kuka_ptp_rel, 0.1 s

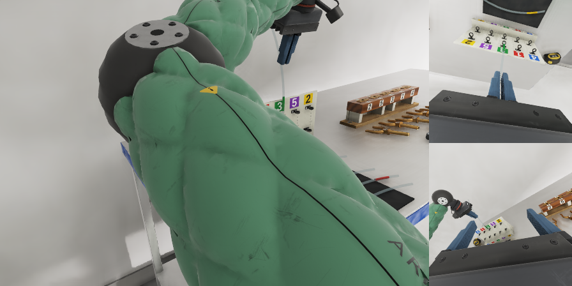R joints 47 67 -7 134 52 -63 -118, 663 -378 347, 97 24 -7, 20 -91 -38, 110. L joints 111 12 -84 69 -94 97 -118, 927 -66 295, 35 4 -93, -12 99 0, 5. Torso joints 452. Camera 336 370 395, 85 -33 -41, -39 -92 -7

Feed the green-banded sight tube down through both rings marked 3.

L: PTP_REL {A1 -0.63, A2 0.20, A3 -0.05, A4 0.39, A5 0.02, A6 -0.38, A7 0.30}
L: GRIP(5.1)
